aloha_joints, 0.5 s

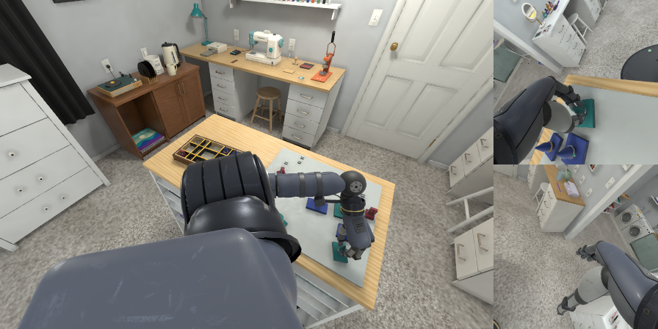R joints 103 39 -74 116 -107 98 -106, 496 -113 1293, 0 0 -100, 100 0 0, 96, tips 15 -12 123, 21 106 124, 4 106 125, -13 107 122, -28 104 102. L joints 7 39 -11 101 75 -86 -72, 411 258 908, 1 0 -100, -4 100 0, 9, tips 15 -34 124, 24 -59 125, 6 -59 125, -10 -40 60, -21 -39 54. Torso joints 828. Base. Head 79 46. Camera 65 79 1540, 13 68 -72, 98 -19 0
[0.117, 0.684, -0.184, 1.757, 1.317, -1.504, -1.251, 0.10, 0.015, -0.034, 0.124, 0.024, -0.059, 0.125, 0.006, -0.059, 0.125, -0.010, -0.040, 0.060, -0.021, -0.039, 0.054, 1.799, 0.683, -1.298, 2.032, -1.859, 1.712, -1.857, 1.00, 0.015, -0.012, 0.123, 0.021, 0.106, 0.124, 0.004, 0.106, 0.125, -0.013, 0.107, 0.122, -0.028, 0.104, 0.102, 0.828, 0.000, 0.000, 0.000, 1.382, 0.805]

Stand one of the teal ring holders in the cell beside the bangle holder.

[0.037, 0.765, -0.053, 1.851, 1.380, -1.504, -1.150, 0.00, 0.016, -0.043, 0.121, 0.023, -0.055, 0.123, 0.006, -0.055, 0.123, -0.011, -0.042, 0.057, -0.021, -0.040, 0.052, 1.800, 0.681, -1.297, 2.034, -1.859, 1.714, -1.854, 1.00, 0.015, -0.012, 0.123, 0.021, 0.106, 0.124, 0.004, 0.106, 0.125, -0.013, 0.107, 0.122, -0.028, 0.104, 0.102, 0.828, 0.000, 0.000, 0.000, 1.381, 0.806]
